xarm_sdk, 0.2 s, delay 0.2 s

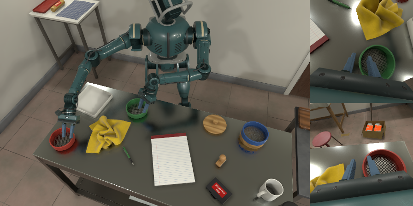R 680 -588 97, 75 -13 -64, -17 -99 0, 34. L 498 -172 89, 32 -37 -87, -76 -65 0, 34. Base. Camera 1321 -44 1162, -63 -4 -78, 0 100 -5
right.set_servo_cartesian([680.3, -587.6, 96.5, 179.8, -50.0, -9.6])
right.set_gripper_position(265)
left.set_servo_cartesian([498.4, -171.9, 89.5, -179.8, -29.2, -49.6])
left.set_gripper_position(263)
base.move(0.0, 0.0, 0.0)

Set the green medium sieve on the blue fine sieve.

right.set_servo_cartesian([680.3, -587.6, 96.4, 179.8, -50.0, -9.6])
left.set_servo_cartesian([498.3, -175.2, 46.9, -179.8, -29.1, -49.6])
base.move(0.0, 0.1, 0.0)
